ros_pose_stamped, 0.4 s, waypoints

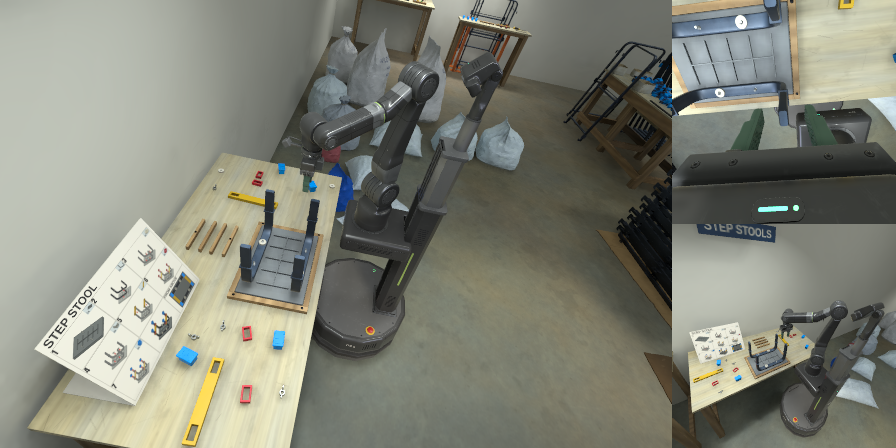R 338 160 298, 0 0 -100, 0 -100 0, 50. Base. Camera 225 1137 1047, -1 -73 -68, -98 -13 16
pose: {position: {x: 0.3377, y: 0.1602, z: 0.2984}, orientation: {x: -1.000, y: 0.001, z: 0.000, w: 0.001}}
gripper: {position: 0.0499}
base: {forward: 0.0000, left: 0.0000, turn_left: 0.000}

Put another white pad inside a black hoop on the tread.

pose: {position: {x: 0.3105, y: 0.0179, z: 0.2328}, orientation: {x: -1.000, y: -0.001, z: 0.000, w: -0.002}}
base: {forward: 0.0000, left: -0.0001, turn_left: 0.000}
